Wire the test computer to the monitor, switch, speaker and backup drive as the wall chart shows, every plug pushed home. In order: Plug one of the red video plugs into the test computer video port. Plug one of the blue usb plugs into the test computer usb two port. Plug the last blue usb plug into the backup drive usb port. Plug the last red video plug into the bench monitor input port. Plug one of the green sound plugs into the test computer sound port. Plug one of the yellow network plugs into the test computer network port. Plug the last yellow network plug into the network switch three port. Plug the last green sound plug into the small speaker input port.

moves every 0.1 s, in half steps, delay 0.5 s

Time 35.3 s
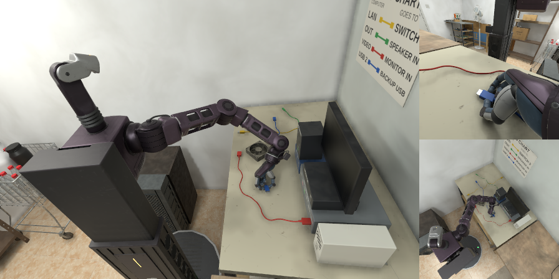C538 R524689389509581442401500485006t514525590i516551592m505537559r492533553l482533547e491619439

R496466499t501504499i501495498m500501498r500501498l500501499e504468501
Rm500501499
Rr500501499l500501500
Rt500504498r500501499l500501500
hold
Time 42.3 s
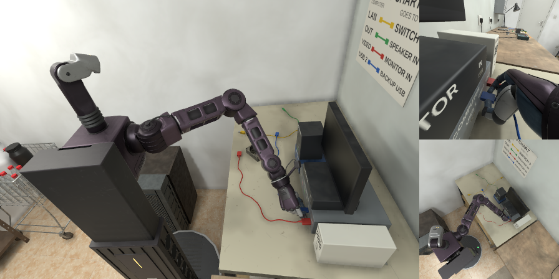C538 R550681356558581489479501402005t512527590i515551593m505538553r492536547l481535543e500604427

R479464514t501492500i499510498m500499506r500497503l501499504
R471454525498496500500t502496500i499507497m500498506r500499504l501499503
R468458541498492500500i499501499m500499506r500498504l501499505
R473476568496482499500m500500504r500499505
R476496591496474499500i500498500m500501503r500499504l500499503
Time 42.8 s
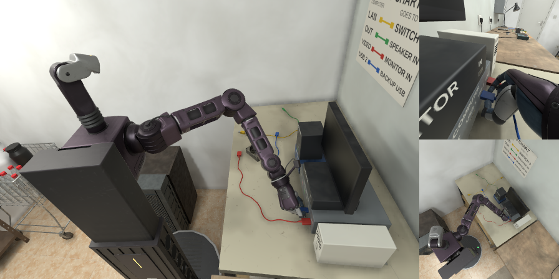C538 R550680357558581489480501402011t512523590i515556594m505538553r492536547l481535543e499602429

R478506606494470499500r500501503l500500501
R479508610494470499500i500499500r500500502l500500501
R481508610496468499500r500500501
R483508609498466500500
R491506610498460500500
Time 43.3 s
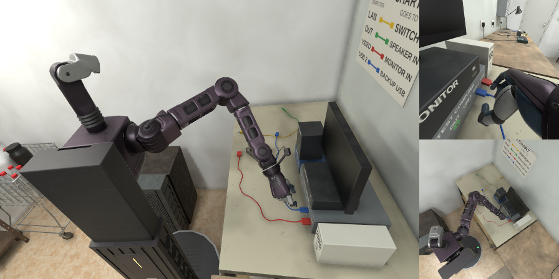C538 R544672367559581492486500401019t513517590i514563591m505536560r492534552l482533548e493595437

R497504609500456500500e454498530
R501502608502454500500e466486520
R507500609504450501500
R510502608504450501500
R514504609504448503500
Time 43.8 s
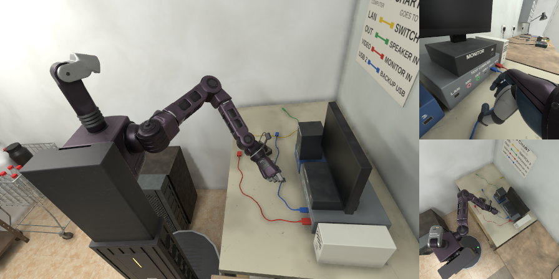C538 R540674395560580505514496401019t513517590i514561591m505537562r492534555l482533550e477599455

R518504607504450503500
R522508608504450503500
R526512607502452500500e518504491
R528514605500452500500e525506487
R530514599500456500500
